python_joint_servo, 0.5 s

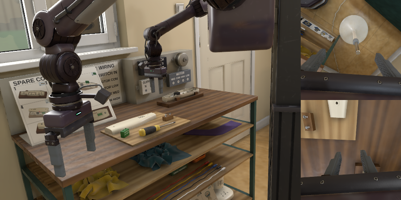R joints 91 59 -114 98 -67 -3 60, 457 -319 873, 0 -1 -100, 93 -37 0, 42. L joints -33 102 9 101 -64 5 107, 382 481 913, 0 0 -100, 0 100 0, 110. Torso joints 776. Base. Camera 17 939 1182, 34 -90 -26, -94 -33 -8
right.servo_j([1.587, 1.028, -1.991, 1.710, -1.168, -0.053, 1.052])
right.gripper.move(0.042)
left.servo_j([-0.577, 1.783, 0.157, 1.764, -1.115, 0.094, 1.864])
left.gripper.move(0.110)
torso.move(0.776)
base.move(0.000, 0.000, 0.000)

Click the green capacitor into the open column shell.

right.servo_j([1.561, 0.678, -1.916, 1.658, -1.219, -0.038, 1.246])
left.servo_j([-0.586, 1.784, 0.158, 1.763, -1.107, 0.094, 1.864])
torso.move(0.778)
